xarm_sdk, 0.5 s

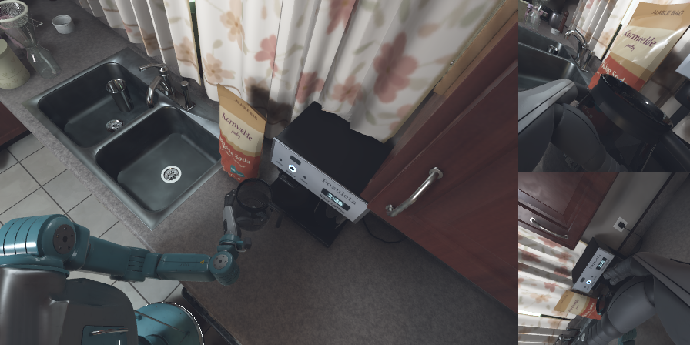R 443 -38 1412, -33 94 0, 85 30 -43, 96, tips 15 -12 123, 21 106 124, 4 106 125. L 466 408 1041, 76 57 -32, 60 -80 0, 96, tips 15 16 121, 21 -112 120, 3 -115 121. Camera 401 65 1842, 10 49 -86, 99 -9 7
right.set_servo_cartesian([443.3, -37.6, 1412.4, -89.7, -64.8, 19.3])
right.set_gripper_position(850)
right.move_thumb(15.0, -12.0, 123.1)
right.move_index(21.2, 105.6, 124.3)
right.move_middle(4.0, 106.3, 125.3)
left.set_servo_cartesian([465.9, 407.7, 1040.7, 179.5, -71.4, 37.4])
left.set_gripper_position(850)
left.move_thumb(15.1, 15.9, 120.6)
left.move_index(20.9, -112.1, 120.1)
left.move_middle(3.5, -114.7, 120.6)

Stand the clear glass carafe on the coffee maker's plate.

right.set_servo_cartesian([443.3, -37.8, 1412.6, -89.7, -64.8, 19.3])
left.set_servo_cartesian([506.9, 433.1, 1040.2, 184.4, -73.3, 22.4])
left.move_thumb(17.2, -11.9, 124.8)
left.move_index(20.4, -92.5, 125.8)
left.move_middle(3.8, -100.5, 122.8)
